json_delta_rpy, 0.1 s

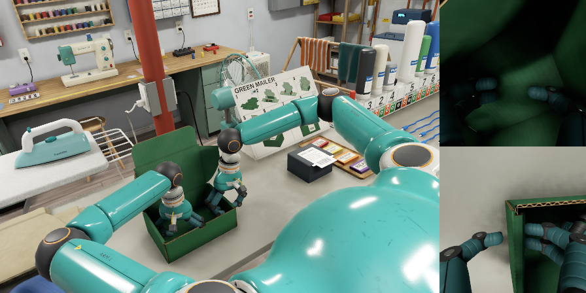R 495 -74 31, 0 16 -99, 5 99 16, 27, tips 0 -22 128, 12 23 130, -12 23 130. L 529 71 1, 8 -4 -100, 61 79 2, 41, tips 0 30 128, 12 -29 127, -12 -28 129. Base. Camera -115 323 674, 73 -47 -49, -59 -80 -9

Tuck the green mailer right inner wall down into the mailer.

{"right": {"position": {"x": -0.3, "y": 0.2, "z": 1.0}, "rotation": {"roll": -1.5, "pitch": 0.5, "yaw": 0.0}, "grip": 0.07}, "left": {"grip": 0.36}}
